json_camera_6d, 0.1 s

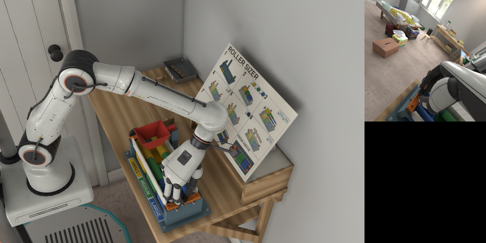R 6 243 1326, -1 71 70, -75 46 -48, 19, tips 20 47 176, 34 89 178, 9 86 177, -14 57 87, -30 56 78. Base. Camera 1232, 2 -71 -71
{"arm": {"position": [0.006, 0.243, 1.326], "rotation": [0.660, 0.535, -0.527, -0.751, 0.457, -0.476], "gripper": 0.019, "thumb": [0.020, 0.047, 0.176], "index": [0.034, 0.089, 0.178], "middle": [0.009, 0.086, 0.177], "ring": [-0.014, 0.057, 0.087], "little": [-0.030, 0.056, 0.078]}, "base": [0.000, 0.000, 0.000]}

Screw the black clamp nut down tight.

{"arm": {"position": [0.006, 0.245, 1.327], "rotation": [0.235, 0.692, -0.683, -0.972, 0.153, -0.180], "gripper": 0.004, "thumb": [0.023, 0.061, 0.171], "index": [0.032, 0.081, 0.175], "middle": [0.008, 0.079, 0.175], "ring": [-0.014, 0.058, 0.083], "little": [-0.030, 0.057, 0.075]}, "base": [0.000, 0.000, 0.000]}
